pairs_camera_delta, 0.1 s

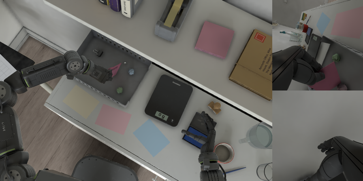R 205 115 1012, -65 -66 39, 76 -61 24, 81, tips 13 -10 103, 18 89 104, 3 90 105, -11 90 102, -24 88 86. L -135 -64 1292, 28 -10 95, -77 -62 16, 0, tips 13 -31 104, 18 -43 106, 3 -45 104, -11 -40 103, -23 -41 92. Camera 1353, 0 -26 -97

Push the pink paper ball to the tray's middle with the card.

R: position x=+0 y=+0 z=+0 rotation rx=+0.0 ry=+0.1 rz=+0.0 | L: position x=-16 y=-11 z=+4 rotation rx=+0.0 ry=-0.1 rz=+0.0 grip=+1 thumb thumb_x=+0 thumb_y=-5 thumb_z=-2 index index_x=+0 index_y=+2 index_z=-1 middle middle_x=+0 middle_y=-1 middle_z=+1 ring ring_x=+1 ring_y=+2 ring_z=-1 little little_x=+0 little_y=+0 little_z=+0
